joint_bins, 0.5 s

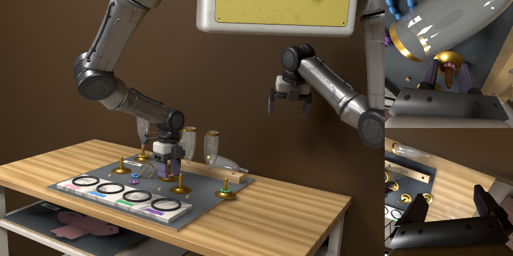R joints -3 15 -23 129 5 -105 37, 359 -166 1115, 29 0 -96, -14 -99 -5, 94. L joints 31 30 -73 77 44 -64 89, 424 190 893, 0 -2 -100, 64 -77 1, 42. Torso joints 731. Base. Camera -977 247 1379, 97 -9 -23, -8 -100 3

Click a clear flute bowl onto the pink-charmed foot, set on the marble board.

128 128 128 128 128 128 128 255 144 143 124 169 136 101 125 168 128 128 128 128
